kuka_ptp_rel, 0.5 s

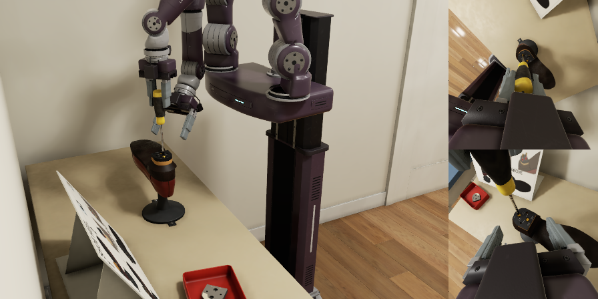R joints -32 0 61 118 0 -44 0, 359 -5 275, 59 37 -72, 52 -85 0, 94. L joints -25 10 25 96 0 48 61, 400 32 389, 0 0 -100, 58 -81 0, 32. Torso joints 839. Base. Camera 919 1213 795, -48 -78 -40, -85 53 -1

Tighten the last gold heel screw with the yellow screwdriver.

L: PTP_REL {A1 0.04, A2 -0.14, A3 0.06, A4 0.05, A5 0.07, A6 -0.11, A7 56.71}
L: GRIP(0.0)
